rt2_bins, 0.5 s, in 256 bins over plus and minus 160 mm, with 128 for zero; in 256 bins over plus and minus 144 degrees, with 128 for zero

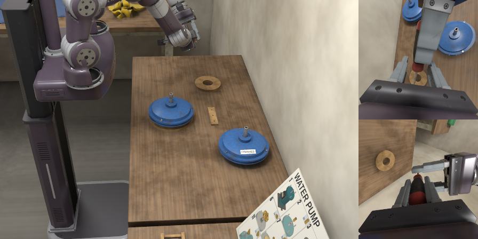R 453 139 296, 30 82 -49, -32 58 75, 31. L 466 168 281, 34 -53 -78, -90 7 -44, 48. Base. Camera 261 -1403 1080, 8 79 -61, 100 -9 2

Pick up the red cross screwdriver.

0 128 128 128 128 128 128 251 118 144 150 128 128 128 124 128 128 128
